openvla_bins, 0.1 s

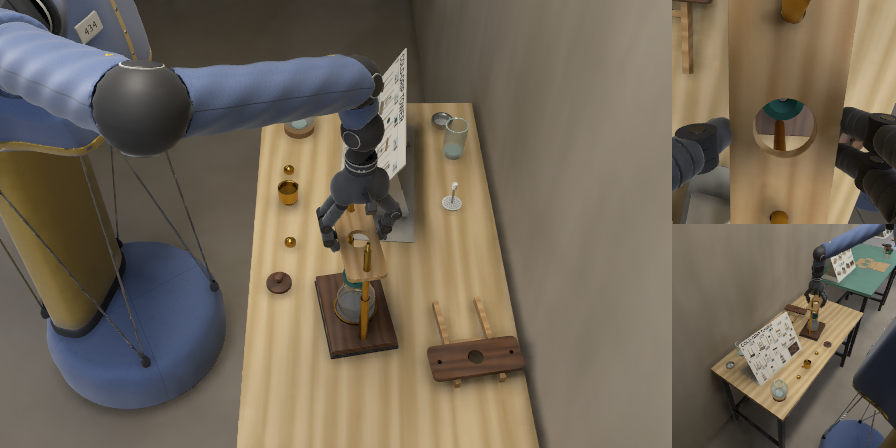R 43 21 1507, -1 70 71, -98 12 -14, 74, tips 0 -48 176, 15 48 178, -15 48 178. Base. Camera 1421, 1 -66 -75

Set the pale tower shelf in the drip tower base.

128 137 138 128 128 128 98 128 128 128 128 128 128 128 128 128 128 128 128
